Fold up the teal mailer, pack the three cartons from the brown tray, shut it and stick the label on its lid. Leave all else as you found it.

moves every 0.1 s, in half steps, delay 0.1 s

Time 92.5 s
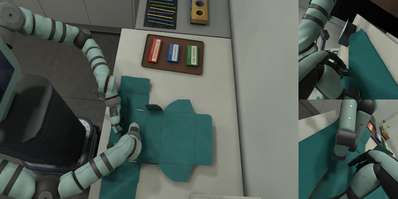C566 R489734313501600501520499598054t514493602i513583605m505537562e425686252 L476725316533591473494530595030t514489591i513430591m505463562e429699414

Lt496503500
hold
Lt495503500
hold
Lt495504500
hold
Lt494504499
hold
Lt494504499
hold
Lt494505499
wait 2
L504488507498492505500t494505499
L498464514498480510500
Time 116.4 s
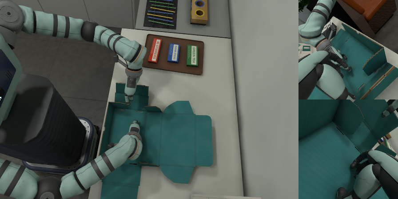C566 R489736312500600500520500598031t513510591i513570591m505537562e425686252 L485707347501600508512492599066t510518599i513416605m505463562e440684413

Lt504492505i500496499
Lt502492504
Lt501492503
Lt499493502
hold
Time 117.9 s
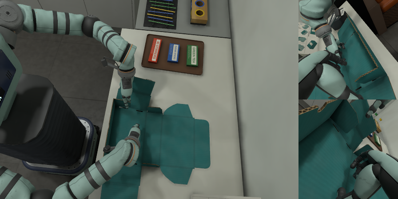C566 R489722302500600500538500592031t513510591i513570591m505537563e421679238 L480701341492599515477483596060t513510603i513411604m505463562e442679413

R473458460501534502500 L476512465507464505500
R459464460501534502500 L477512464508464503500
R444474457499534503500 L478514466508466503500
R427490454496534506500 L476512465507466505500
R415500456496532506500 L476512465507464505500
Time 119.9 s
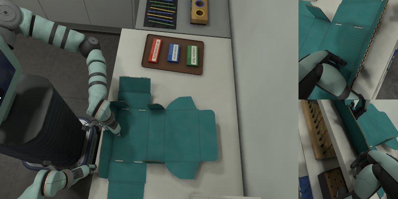C566 R440732270492600496590509543031t513510591i513570591m505537563e378670205 L463730316468593518419463545063t514512603i511411604m505463562e442684392

L509508513501538502500
L509508513501538502500t498498500i502500500
L506508512502538504500t498498501i503499500
L505510513502538504500
L505510513502532504500i504498500
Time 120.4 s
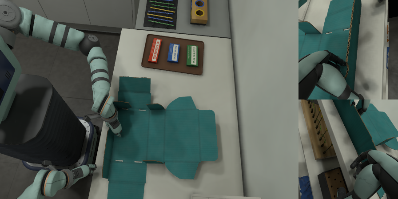C566 R440732270492600496590509543031t513510591i513570591m505537563e378670205 L466730318478593528440464571060t513510603i511412604m505463562e442684394

L501510511505518504500
Li505499500
hold
hold
Li505500501
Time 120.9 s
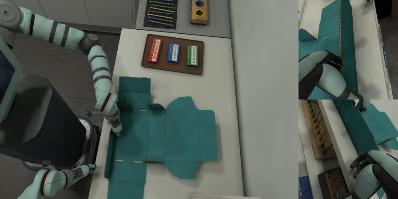C566 R440732270492600496590509543031t513510591i513570591m505537563e378670205 L467730320481594530448465578060t512510603i512411603m505463562e442684395

hold
R501498502
Li506500501
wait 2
R521504494504502491500 L499510503503514505500t500500499
R545512484509502482500 L501510506503522505500
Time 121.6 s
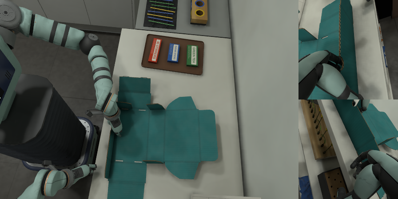C566 R442733270495600498590506543031t513510591i513570591m505537563e378671205 L468730320482594530450465579060t512510603i512412604m505463562e442684395

R555512481508502480500 L498510505505516504500t500501499
R561508483507502483500
R564502490505500488500 Lt500499500
R566496498501500493500
R564492512499502494500 Lt500499501
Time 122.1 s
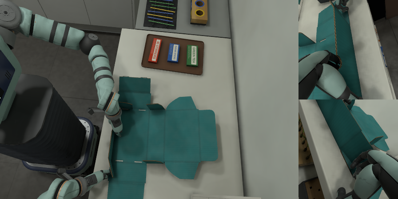C566 R460735266507600503590493542031t513510591i513569591m505537563e382676208 L468730320484594531455465582059t513509603i513411604m505463562e442684395

R557488527 Lt500501501i506499500
R540478543498508496500
R521468554496514497500 Lt500501500
R502462557496516497500
R491464556498518496500
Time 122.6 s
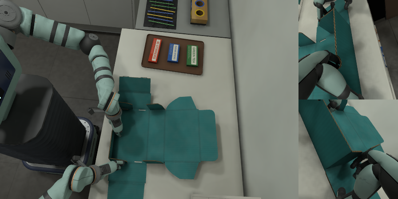C566 R469729278510600500594491534031t513510591i513569591m505537563e393683215 L468730320484594531455465582061t513511603i513412604m505463562e442684395

R488474547501524497500
R488484538503530501500
R490490532503534501500
R491494527502532499500 Lt499499500
R494498519500520500500
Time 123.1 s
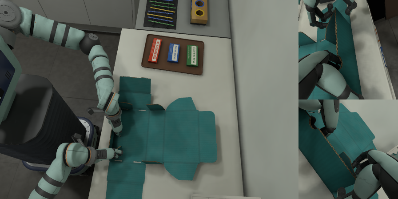C566 R467725287511599500599489506031t513510591i513570591m505537563e398692224 L468730320484594531455465582061t514512603i514413604m505463562e442684395

Li505497499
R496500502500500500500 L496510502t499499500
Rm500499499 Lt498499500
Li504496499
hold
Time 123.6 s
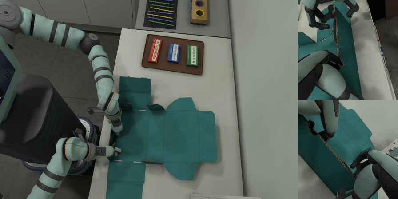C566 R467725288511599500599489503031t513510591i513570591m505537563e398693225 L468730320484594531455465582060t513510603i514413604m505463562e442684395

Rm500499499 Li504496499
Ri500499500 Li504496499
R499500503t501504500i501495500m500499500
R500500504499500503500
R500500504500500504500i501495500 Lt498498499i503496498
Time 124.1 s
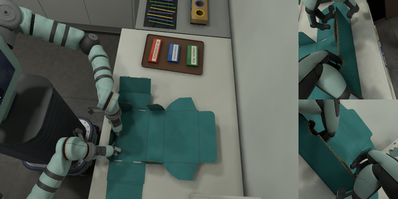C566 R467725289510600499599490503027t513512591i513566592m505537562e399693226 L468730320484594531455465582060t513510603i514412604m505463562e442684395

R500500504t500505500i500495500
R501500506501500502500i500495500 Lt499498499
R501500506500500504500i500495500 Lt499497500i503495498
R501500506i501495500 Lt500497501
R501498506499500503500t501501499i501495500
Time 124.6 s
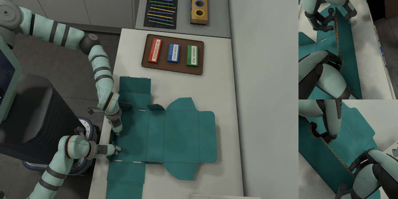C566 R467725290506600500600494503018t513517591i514559592m505536562e401693227 L468730320484594531456465582057t513507602i513412604m505463562e442684395

R500498504500500504500t501502499i501495500 Li503494498
R500500504t501504500i500495500
R503500505501500502500t500504500i500495500
R503498505499500503500t500504500i500495500
R500498504499500503500t501504500i501495500 Li503494497
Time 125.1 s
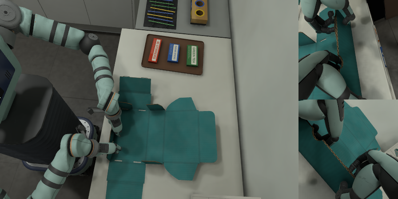C566 R467725292503600500600497503010t514521591i515552592m505536562e402693229 L468730320484594531456465583056t513506603i513412604m505463562e442684395

R500498504500500504500t501504500i501495500m500501500
R503498505t500499500i501495500
R503500505501500502500i501495500
R500500504501500502500i500495500
Rt501503499i500499499 Li503493497
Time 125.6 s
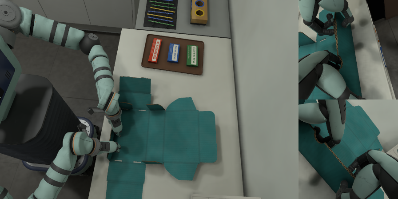C566 R467726293500600500600500503007t514521591i516545592m505537562e404693230 L468730320484594531456465583056t513506603i513412604m505463562e442684395

Rt501508498i501496497m500499498 Lt501500500
Rt501508497i501496496m500500497 Li503493497
Rt500506498i500497498 Li503493497
Rt500506498i500496498m500500497 Li503493497
Rt500507497i501495497 Li503493496
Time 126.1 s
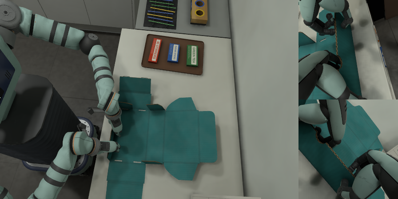C566 R467726293500600500600500503003t515525591i516543591m505538560e404693230 L468730320484594531456465583056t514506603i513412604m505463562e442684395

Rt500508496i501494496 Li503492496
Rt501509495i502493495m500500497 Li503492496
Rt501510495i502492495 Li503492496
Lt500503501i503491496
Rt500508496i501494496 Lt499504500
Rt500503499i500498499m500499500 Lt499504500i502491495
Rt500499500i500501500m500500501 Li502490495
Rt500498500i500502500
Rt500498500i500502500 Li503490495
Rt500497500i500503500 Li503490495
Rt500495500i499507500m500499501 Li503490495
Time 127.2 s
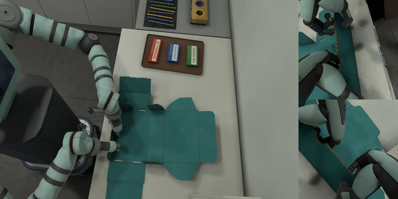C566 R467726293500600500600500503006t515523591i516545591m505539559e404693230 L468730320484594531456465583062t513511603i513411604m505463562e442684395

Rt499490499i498515500m500498502 Li503489494
Rt499494499m500498503
Rt499498499m500498503
Rt500502500 Lt500499500i503489494
Rm500499502 Li503489494
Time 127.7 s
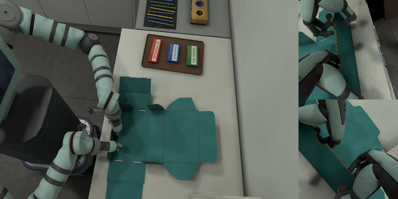C566 R467726293500600500600500503020t514516590i514560591m505537562e404693230 L468730321484594531456465583062t513511603i513410604m505463562e442684395

Rt500502500m500499502 Lt499499500i502489494
Rt500501500 Lt499499500i503489494
R501498497 Li503488494
R501488497
R500474500 Lt499500499
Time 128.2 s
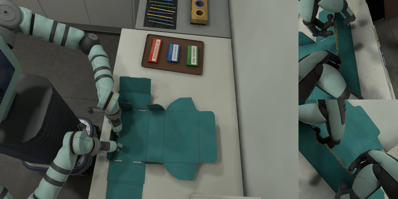C566 R467725293500600500600500503018t514518590i514560591m505536564e404693230 L468730321484594531456465583060t513510603i513410604m505463562e442684395

R500454500 Li502488493
R504440498498496501500m500501499 Lt499500499
R517448494495484498500 Lt500498500
R531464491491474496500m500501499 Lt500497501i503488493
R537480490490468494500m500500499 Lt500496501
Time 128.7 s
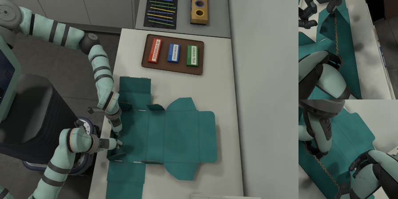C566 R470713293502600497599499512018t514518590i514561591m505537563e409686228 L468730321484594531456465583060t513509602i513410603m505463562e442684395

R537492490489466492500 Lt500496501
R537496490487466493500
R537496490487466493500 Lt500499501i502491495
R537496490489466492500
R537498488489466492500 Li502492495
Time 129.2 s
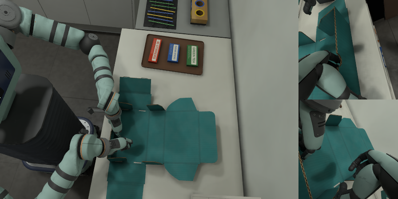C566 R481711290511599487590496544018t514518590i514561591m505536562e411682228 L468730320484594531456465583058t513505604i513407602m505463562e442685395

R537498488489466492500 Lt500500499i502493495
R537496488487466493500 Li502493496
R535496489487466493500 Li502493496
R536496491489466492500 Li502494496
R537496490489466492500 Li502494496
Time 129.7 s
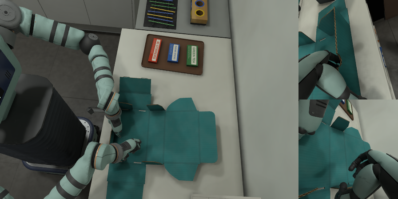C566 R491710286522596481570497571018t514518590i514561591m505536562e414678228 L468730320484594531456465583057t513505603i513407602m505463562e442685395

R537496490487464493500 Li502494496
R537498488487464493500 Li502494496
R537498488487466493500 Li502495497
R535496489487466493500
R535496489487466493500
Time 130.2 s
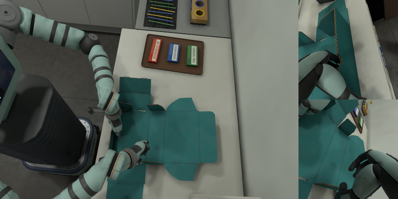C566 R502710283535592480543503590018t514518590i514561591m505536562e419675232 L468730320484594531456465583057t513506603i513408603m505463562e442685395

R537498488487466493500 Li501495497
R536500491489468492500 Li501495497
R529512492490474494500 Li501496497
R520522494493480495500
R510516497496488497500
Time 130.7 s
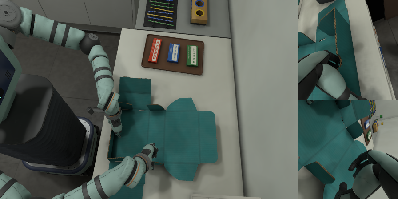C566 R512712281545587483515511598018t514518590i514561591m505536562e424675239 L468730320484594531456465583057t513506603i513408603m505463562e442685395

hold
hold
Li502496497
Li502496498
R499500498
Li502497498
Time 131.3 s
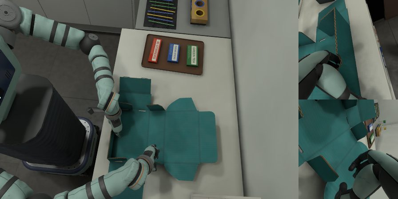C566 R513713281547587484512512599018t514518590i514561591m505536562e424675240 L468730320484594531456465583057t513506603i513408603m505463562e442685395

Li502497498
Li502497498
Li502497498
Li502497498
Li502497498
Li502497498
Li502497498
Li502497498
Li502497498
Li502497498
Li502497498
Li502497498
Li502498498
Li502498498
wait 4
R498512496500502500500
R497528495
R495532496
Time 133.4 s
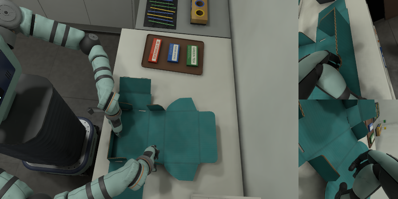C566 R513716280546587483513512598018t514518590i514561591m505536562e423677240 L468730320484594531456465583057t513506603i513409603m505463562e442685395

R495528496
R496516497
R499504498500502500500
hold
hold
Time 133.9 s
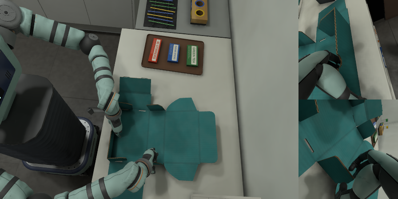C566 R512721279546587483514512598018t514518590i514561591m505536562e423679240 L468730320484594531456465583057t513506603i513409603m505463562e442685395

Li502498498
hold
R498498501 Li502498499
Rt500505500i500496500
Li502498499
Ri500496500
Ri500496500
Rt500501500i500496500 Li502498499
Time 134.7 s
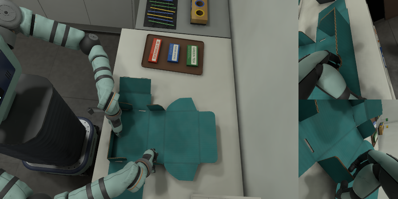C566 R512721279546587483514512598011t514523590i514556591m505536562e422679240 L468730320484594531456465583057t513506603i513409603m505463562e442685395

Rt501502500i501496500
Rt501503500i501496500
Ri500496500
Rt500503500i500496500
Rt500503500i500496500
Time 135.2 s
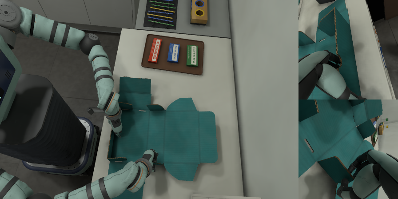C566 R512721279546587483514512598005t515526590i515550591m505536562e422679240 L468730320484594531456465583057t513506603i513409603m505463562e442685395

Rt500503500i501495500
Rt500503500i501495500
Rt500503500i501495500
Rt500504500i500496500
Rt500504500
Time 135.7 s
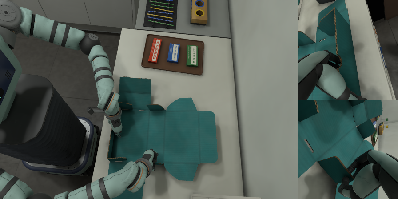C566 R512721279546587483514512598000t515530591i516544592m505536562e422679240 L468730320484594531456465583057t513506603i513409603m505463562e442685395

Rt500502499i500498499
Rt501506495i502493495m500500498 Li502499499
Rt502511492i503489491m500500497 Li502499499
Rt502512492i502488491 Li502499499
Rt501513493i500487491m500500497 Li502499499
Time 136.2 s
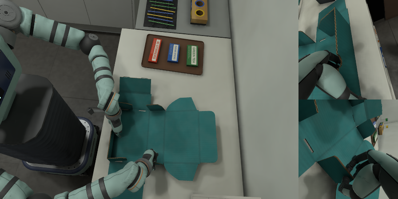C566 R512721279546587483514512598000t515531590i517543591m505536560e422679240 L468730320484594531456465583057t513506603i513409603m505463562e442685395

Ri502488492 Li502499499
Rm500500497 Li502499499
Li502499499
Li502499499
Rm500500498 Li502499499
Li502499499
R496496500498500496500 Li502499499
R485494501497500490500m500500498 Li502499499
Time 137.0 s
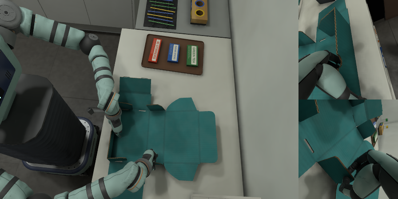C566 R512721279547586483513512598000t515531590i516543591m505537555e422679239 L468730320484594531456465583057t513506603i513409603m505463562e442685395

R477492503498500487500 Li502499499
R474494502500500487500 Li502499499
R474496502499500485500m500501499 Li502499499
R474500502499500485500 Li502499499
R472502503499500485500 Li502499499
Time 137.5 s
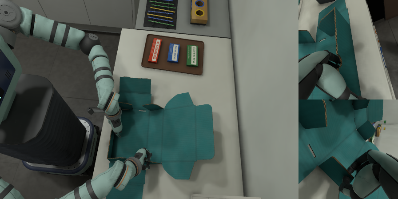C566 R506719280559579482515511598000t515531590i516543591m505537553e414683232 L468730320484594531456465583057t513506603i513409603m505463562e442685395

R471504501498500483500 Li502499499
R473506500499500480500 Li502499499
R473510500499502480500 Li502499499
R474512502498500479500 Lt501500500i502499499
R474514502499500476500 Li502499499
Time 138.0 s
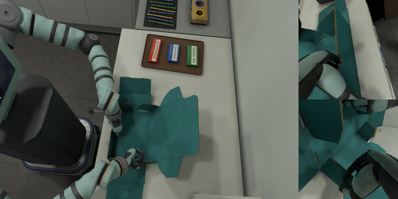C566 R499720281573565481517509598000t515531590i516543591m505538553e404690227 L468730320484594531456465583057t513506603i513409603m505463562e442685395

R473518500499500476500 Li502499499
R473522500498500474500 Li502499499
R473526500498502474500 Li502499499
R473528500498502474500 Lt499500500i502499499
R482522500497500481500 Li502499499
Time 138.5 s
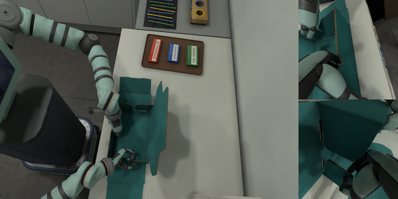C566 R492724281587545481519506598000t514532590i516543591m505538553e389702228 L468730320484594531456465583057t514506603i513409603m505463562e442685395

R493514499 Li502499499
Li502499499
R499506498500502500500 Li502499499
Li502499499
Lt499500500i502499499
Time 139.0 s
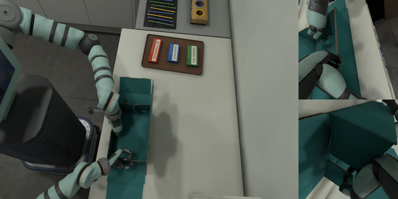C566 R491725281589542480519506598000t515532590i516543591m505538553e387703228 L468730320484594531456465583057t513506603i513409603m505463562e442685395

Li502499499
Li502499499
Li502499499
Li502499499
Li502499499
Li502500499
Li502500499
Li502500499
Li502500499
Li502500499
Li502500499
Li502500499
Li502500499
Lt500503501i500502501
Lm500500501
Li502502501m499499511
Lt500501500m498486531
Li504502502m498466540
Lm499454530
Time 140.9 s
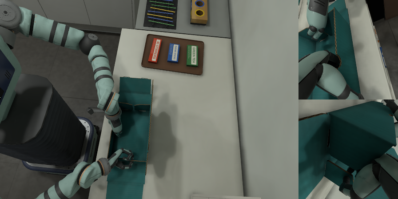C566 R491725281589542480519506598000t515532590i516543591m505538553e387703228 L468730320484594531456465583068t513511603i513409603m504453592e442685395

Li504502501m500460513
Li505503502m500476502
Lt499500500i505504502m500489500
Li504505502m500489499
Li504505502m500492500
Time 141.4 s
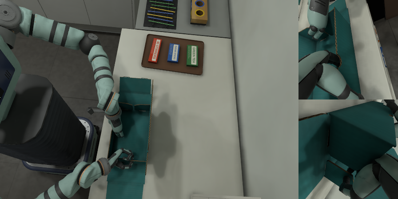C566 R491725281589542480519506598000t515532590i516543591m505538553e387703228 L468730320484594531456465583081t513511603i517410604m503420605e442684395

L499502498505492504500i502507502m500505500
L503488489505476504500i501511501m500510500
L508468485504470503500i500511500m500511500
L508448485503474501500i499507499m500505500
L504434491503484501500i500508499m500503500e513466486
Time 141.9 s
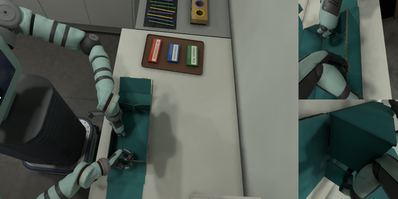C566 R491725281589542480519506598000t515531590i516543591m505538553e387704228 L469724317477593529441463572072t512511603i518424605m503429605e444680392

L502420499500496500500t500493502i500501500m500502499
L506420508496510500500t500484504i500505501m500505499
L515434517492522497500t500496501i500503500m500501500
L521454523486528494500t500495500m500499501
L525472528483530493500t500494499
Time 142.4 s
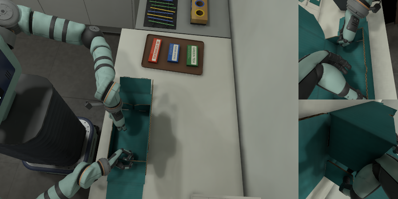C566 R491725281589542480519506598000t515531590i516543591m505538553e387703228 L473706320482595525449469581058t513502605i518430606m503432605e447672396

L526484529484532495500t500492499m500499500
L528488528484532495500t500492499
L528488528483532493500t500499500i500503500m500502499
L526488529483532493500t501491500i500509499m500504499
L528488533481532494500t500499500i500501500m500499500
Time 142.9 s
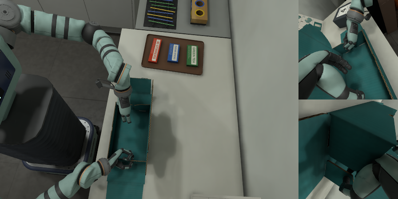C566 R491725281589542480519506598000t515531590i516543591m505538553e387703228 L481702327494599512476487596047t513493605i518434605m503432605e445677404

L527488536481532494500t500491499i500502500m500501500
L526490552483528493500t500501500i500494501m500497501e488518524
L527494574482524496500i500496500e483520538
L521500590483518497500
L514504603487510500500t500502500
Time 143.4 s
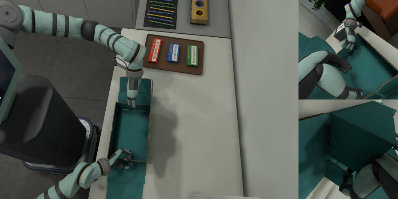C566 R491725281589542480519506598000t515531590i516543591m505538553e387703228 L489701344500600495501505600047t513490605i518431605m503430606e440681415

L512504606489506501500
L512504606489506501500
Rt502512494i503487491 L512506606489504501500
L512506606489504501500
L510518594487504500500
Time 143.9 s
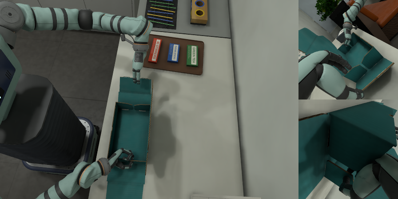C566 R491725281589542480519506598000t515531590i516543591m505538553e387703228 L493702374499599483506517598048t513491605i518431605m503430606e433682431

L508540572483504502500
L505560545479502502500
L501572520477500503500
L499574507479500502500
L498568501480500501500
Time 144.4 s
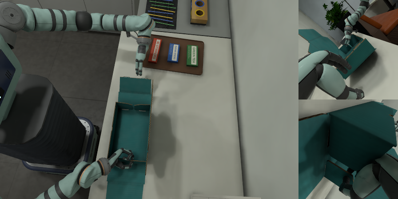C566 R491725281589542480519506598000t515531590i516543591m505538553e387703228 L494719385497593462507538592048t513491605i518431605m503430606e428690430

L497548499487500500500
L499518498
hold
hold
hold
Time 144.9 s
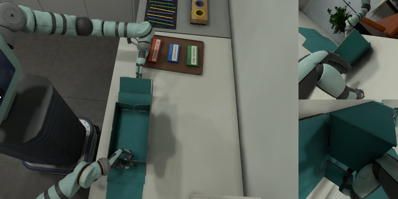C566 R491725281589542480519506598000t515531590i516543591m505538553e387703228 L494725385497590457507543590048t513491605i518431605m503430606e428692427

hold
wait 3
L497496477496500500500
L494496458494500501500
L493494456487500502500
R501504497 L496492462480500501500
